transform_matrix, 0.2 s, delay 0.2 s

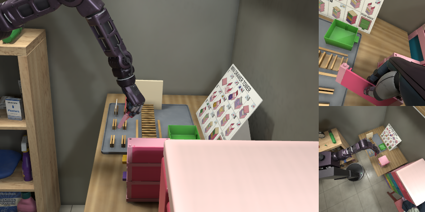R 158 -607 978, 15 34 -93, -15 -92 -36, 0, tips 12 32 105, 20 43 106, 5 43 106, -9 35 48, -18 34 44. Base. Camera -936 -905 1525, 89 16 -42, 20 -98 5
matrix: 0.977 -0.155 0.149 0.158 -0.197 -0.921 0.336 -0.607 0.085 -0.357 -0.930 0.978; gripper: 0.000; thumb: 0.012 0.032 0.105; index: 0.020 0.043 0.106; middle: 0.005 0.043 0.106; ring: -0.009 0.035 0.048; little: -0.018 0.034 0.044
base: 0.000 0.000 0.000

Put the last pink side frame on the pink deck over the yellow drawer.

matrix: 0.792 -0.596 0.129 0.120 -0.609 -0.784 0.119 -0.643 0.031 -0.173 -0.985 0.991; thumb: 0.012 0.043 0.101; index: 0.019 0.040 0.105; middle: 0.004 0.038 0.104
